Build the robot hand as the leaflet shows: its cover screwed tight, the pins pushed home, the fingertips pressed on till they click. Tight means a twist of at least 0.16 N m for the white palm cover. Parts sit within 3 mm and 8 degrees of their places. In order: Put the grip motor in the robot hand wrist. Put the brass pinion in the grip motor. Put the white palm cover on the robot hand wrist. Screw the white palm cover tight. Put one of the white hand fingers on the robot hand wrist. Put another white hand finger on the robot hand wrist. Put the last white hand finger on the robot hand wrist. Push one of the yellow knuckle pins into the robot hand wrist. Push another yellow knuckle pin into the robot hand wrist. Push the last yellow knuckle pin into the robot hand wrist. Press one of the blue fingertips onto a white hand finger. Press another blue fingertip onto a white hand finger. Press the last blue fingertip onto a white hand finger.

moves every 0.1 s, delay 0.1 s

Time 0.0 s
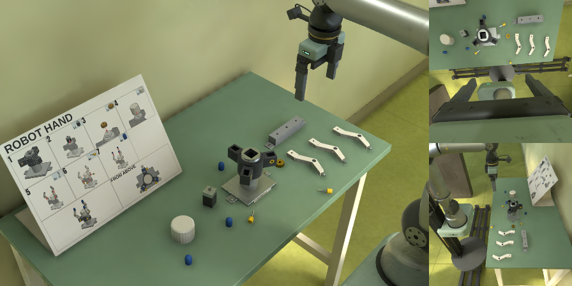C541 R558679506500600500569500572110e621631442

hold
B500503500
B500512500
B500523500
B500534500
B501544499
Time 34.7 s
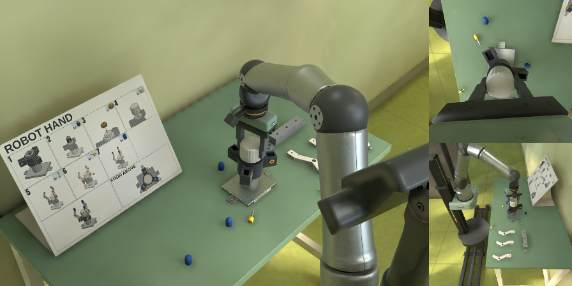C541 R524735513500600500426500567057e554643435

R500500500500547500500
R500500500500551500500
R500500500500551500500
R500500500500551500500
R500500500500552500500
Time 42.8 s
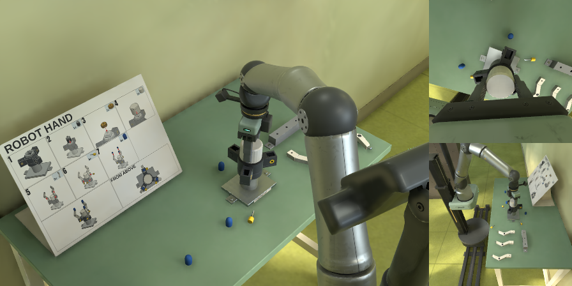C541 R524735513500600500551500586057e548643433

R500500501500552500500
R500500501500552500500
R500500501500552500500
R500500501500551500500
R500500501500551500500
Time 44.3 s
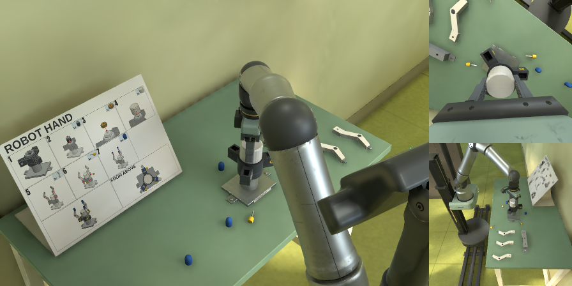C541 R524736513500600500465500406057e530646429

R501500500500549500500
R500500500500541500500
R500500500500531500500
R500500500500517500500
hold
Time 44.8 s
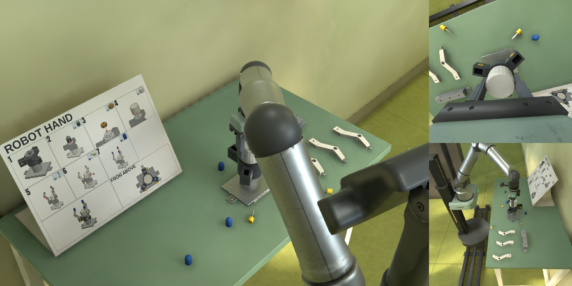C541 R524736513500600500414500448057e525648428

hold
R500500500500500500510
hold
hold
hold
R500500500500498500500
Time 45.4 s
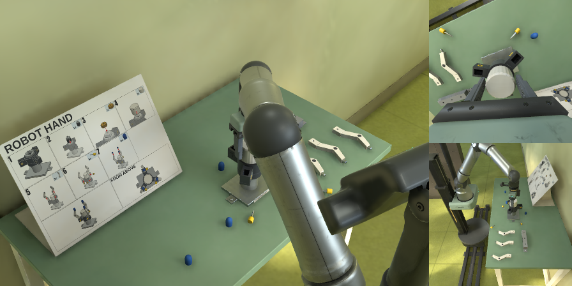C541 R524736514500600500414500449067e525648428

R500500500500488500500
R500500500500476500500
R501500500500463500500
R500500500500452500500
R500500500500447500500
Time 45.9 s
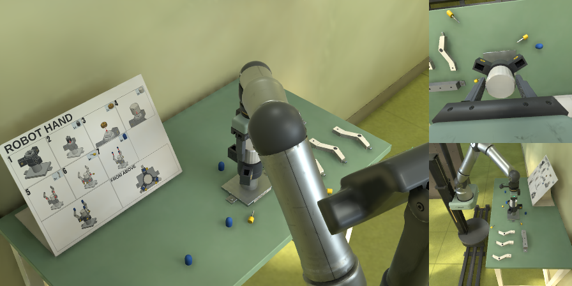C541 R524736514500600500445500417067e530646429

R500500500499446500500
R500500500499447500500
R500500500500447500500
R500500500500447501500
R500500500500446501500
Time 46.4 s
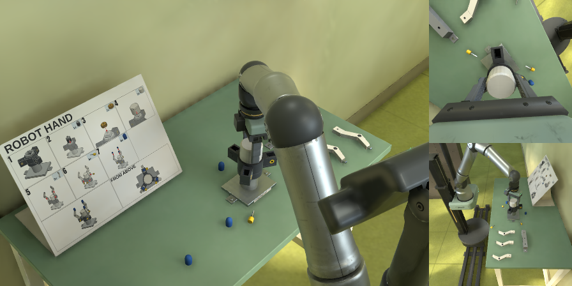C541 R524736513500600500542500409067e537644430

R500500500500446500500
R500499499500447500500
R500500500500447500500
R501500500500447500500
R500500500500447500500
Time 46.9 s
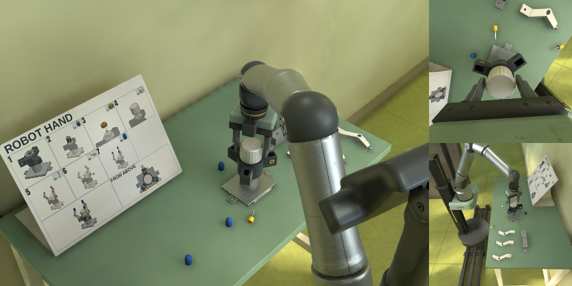C541 R524736513500600500599500489067e542643432

R500500500500446500500
R500500501500446500500
R500500501500449500500
R500500500500458500500
R500500499500469500500
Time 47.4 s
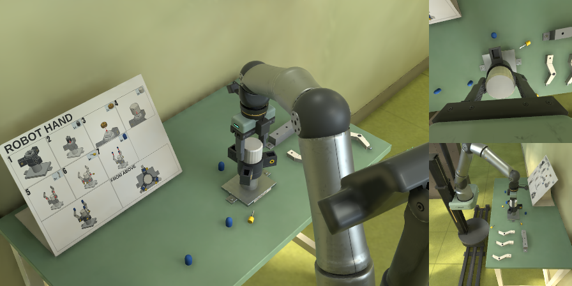C541 R524736514500600500564500577067e547643433

R500500500500481500500
R500500500500490500500
hold
R500500500500499500500
R500500500500500500477
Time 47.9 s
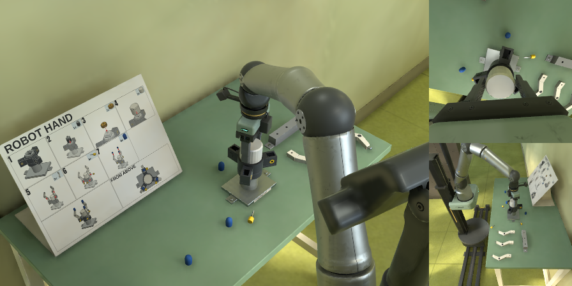C541 R524736513500600500541500591067e548643433

hold
hold
hold
R500500501500502500500
R500500501500512500500
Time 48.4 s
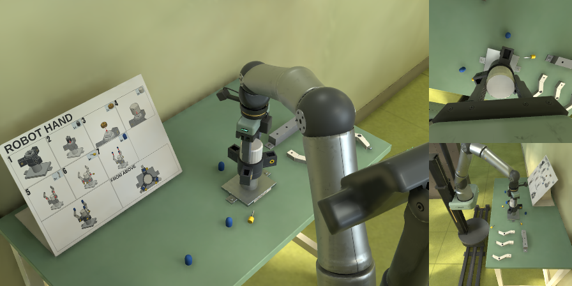C541 R524736513500600500542500591057e548643433

R500500500500524500500
R500500500500537500500
R500500500500547500500
R500500501500551500500
R500500501500551500500
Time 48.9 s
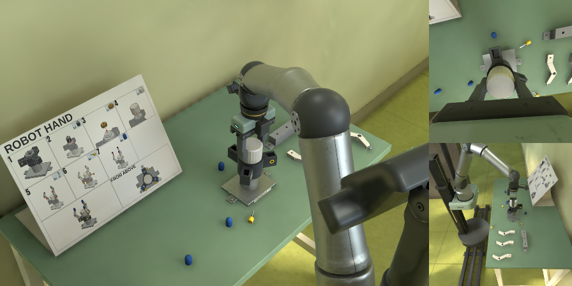C541 R524736513500600500587500549057e545643432

R500500501500551500500
R500500501500552500500
R500500501500552500500
R500500501500551500500
R500500500500551500500
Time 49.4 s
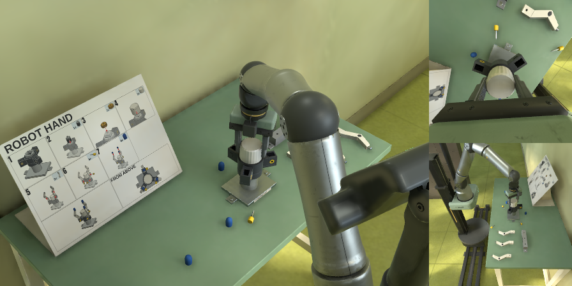C541 R524736513500600500589500454057e539644431

R500500500500552500500
R500500500500552500500
R500500501500552500500
R500500500500552500500
R500500500500550500500
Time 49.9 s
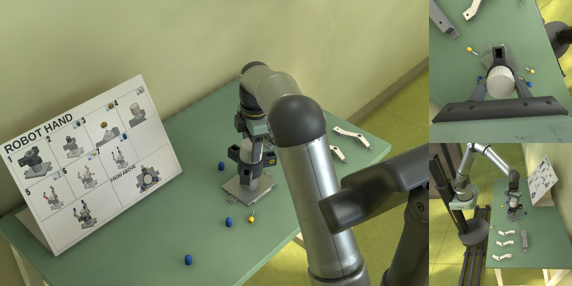C541 R524736513500600500510500401057e534645429

R500500500500545500500
R500500500500538500500
R500500500500530500500
R500500500500524500500
R500500500500517500500
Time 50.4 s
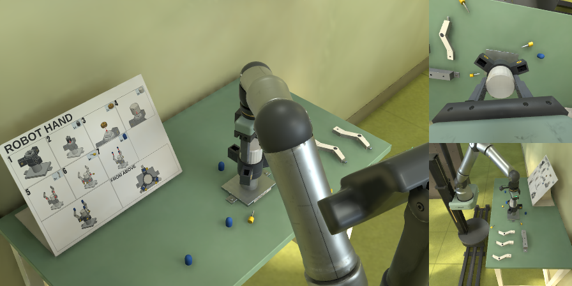C541 R524736513500600500442500419057e529646428

R500500500500511500500
R500500500500506500500
hold
hold
R500500500500503500518
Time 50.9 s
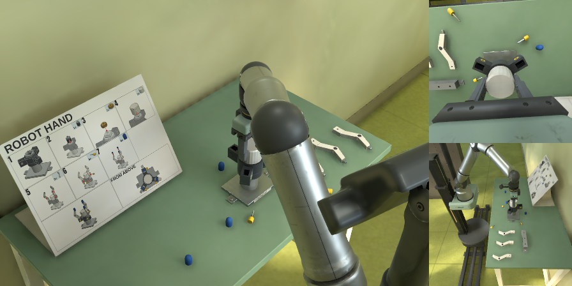C541 R524736513500600500433500426056e528647428

hold
hold
hold
R500494500
R501482500
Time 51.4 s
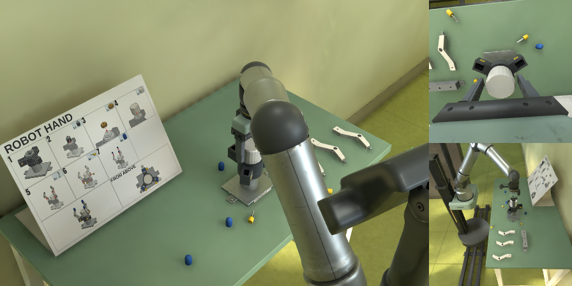C541 R524736513500600500431500428074e528646428

R505472503501499503493
R512466508503497507500
R523468516506494514500
R534476523509491522500
R542484529513489526500
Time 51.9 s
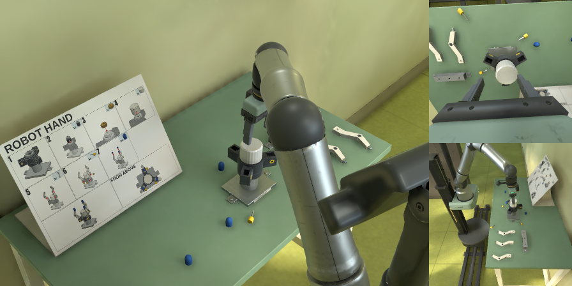C541 R531720518484599506436494423074e541642428

R546491531516489528500
R545505529517490527500
R541523527516491524500
R533540522513493520500e526525543
R527550517510495515500
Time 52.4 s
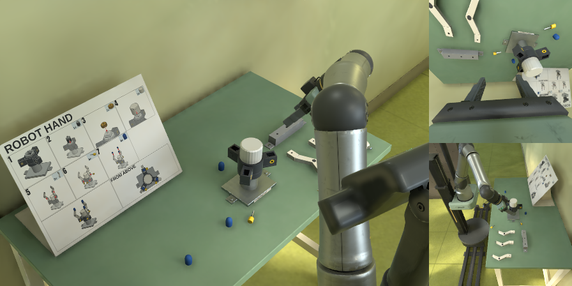C541 R555724534439575524456492410067e559648445

R520555513509497511500
R518555511508498510500
R514550508506498508500
R508540504503499504500
R503526501501500501500
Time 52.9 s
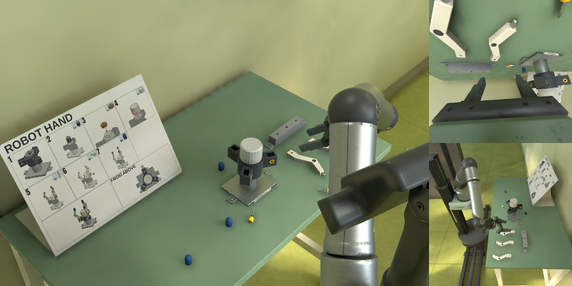C541 R565752540424558529463497407067e570665462

R501512500
hold
hold
R499500500
R500501500
hold
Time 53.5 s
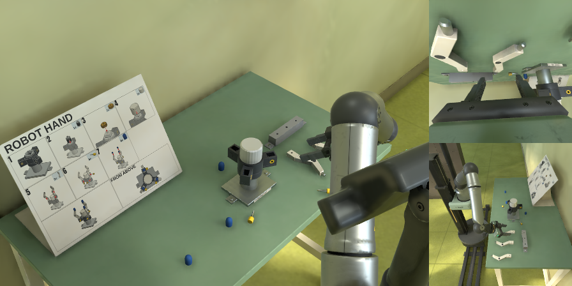C541 R565757540424558529462498407067e571666464

R500500500
hold
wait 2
R499507500502499500473
R498515501503498500500
R499519501
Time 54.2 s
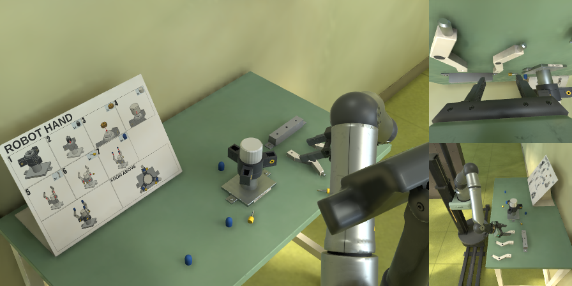C541 R565759540424558530463499407042e571668465

R499518500501499500500
R500512500
R500506500500500500460
hold
hold
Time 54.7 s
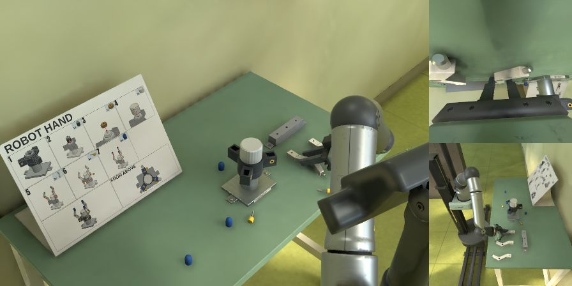C541 R564766540423557529465501406017e572671467

hold
R500499500
R500489499
R500477498502499499500
R499469493508495496500e492480485
R496466487515489493500
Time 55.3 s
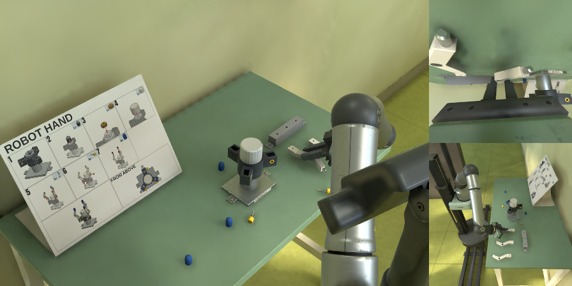C541 R564757539424558530468507406016e570666463

R493467480522484489500
R493469475528480485500
R492469473530477483500
R492470473530477483500
R492470473530476483500
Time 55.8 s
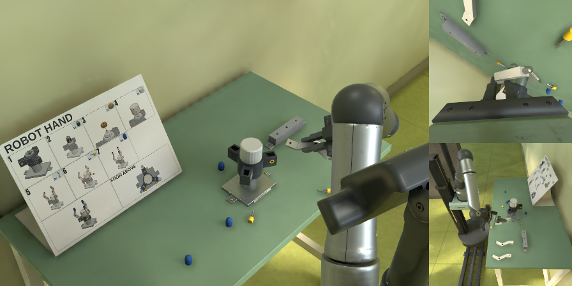C541 R560740526429562533511557419016e566648444

R492470473529476482500
R492471473529476482500
R491473474528476482500
R489476477527475481500
R485480479527475481500
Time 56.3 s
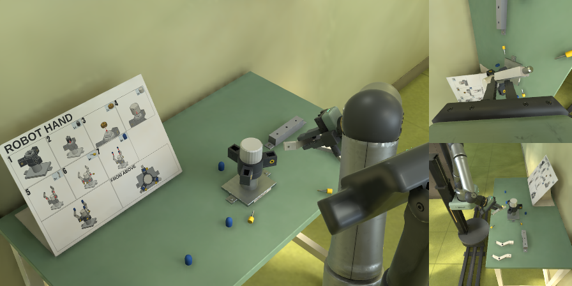C541 R555724511435566537562574475016e565635419

R483485482527475481500
R481488485526475480500
R477493489525474479500
R475496491525474479500
R474499492525474480500
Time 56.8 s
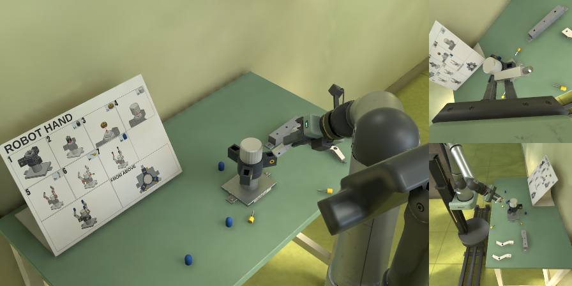C541 R544719504443570542581541542016e565631402

R474500492524474479500
R473500493523474478500
R473500493523473478500
R473500493523473478500
R474501493521474479500
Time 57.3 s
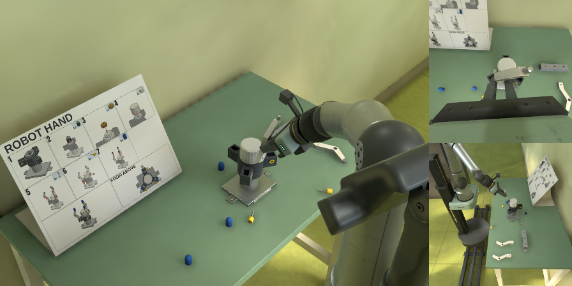C541 R529719500450573547552482584016e565631394

R478505494517478482500
R484510496513484487500
R491516497507491492500
R496519499503496497500
R499513500
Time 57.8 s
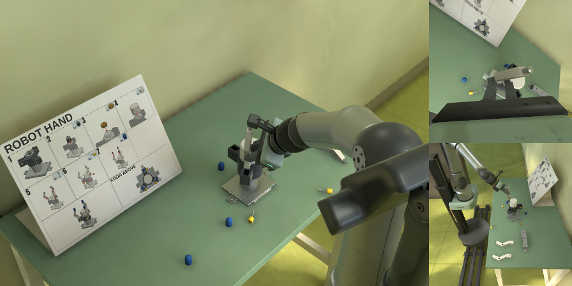C541 R521726498453574549522456587016e563631396

R500505500500500500500
hold
R500501500
hold
hold
hold
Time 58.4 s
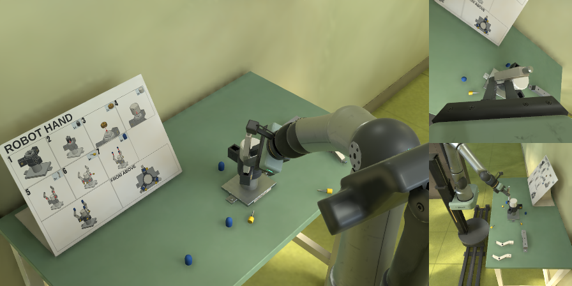C541 R521727498453574549522456587016e563631397

R500501501
R500503501501500500500
R500504500
R500505500
R500506500
R500506500
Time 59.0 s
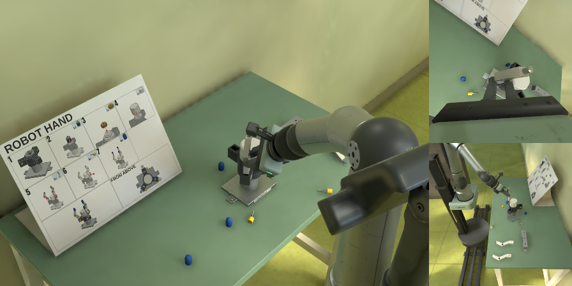C541 R521729498453573549522455587016e562631399

R500505500
R500506500
R500505500
R500505500
R500506500
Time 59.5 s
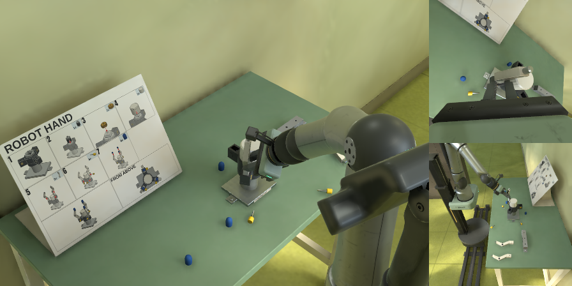C541 R521732498453573549522455587016e561631401

R500505500
R500505500
R500505500
R500506500
R500506500
